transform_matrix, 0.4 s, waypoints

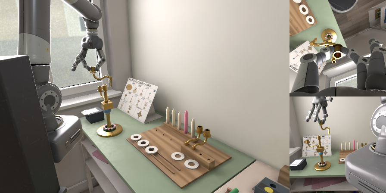R 522 5 1215, -4 10 -99, -30 95 11, 18, tips 0 -22 175, 30 98 176, 0 20 177, -30 106 172. Base. Camera -496 -482 1405, 93 18 -33, 18 -98 -5
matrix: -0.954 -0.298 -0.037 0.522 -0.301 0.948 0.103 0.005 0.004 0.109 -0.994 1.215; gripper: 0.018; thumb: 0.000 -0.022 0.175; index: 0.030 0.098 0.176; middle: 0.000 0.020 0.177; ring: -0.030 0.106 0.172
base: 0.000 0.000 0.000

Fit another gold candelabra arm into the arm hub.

matrix: -0.811 -0.581 -0.067 0.535 -0.585 0.806 0.092 0.086 0.000 0.113 -0.994 1.197; gripper: 0.003; thumb: 0.000 0.007 0.160; middle: 0.000 -0.022 0.152; ring: -0.030 0.108 0.170
